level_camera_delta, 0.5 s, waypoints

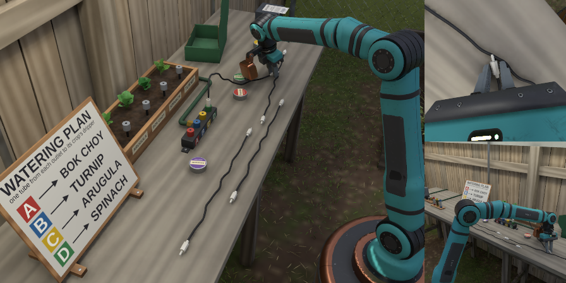R 250 913 1551, 26 95 16, 54 0 -84, 20. Camera 1778, 0 64 77, 100 0 0

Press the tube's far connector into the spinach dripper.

R500501500500500500480
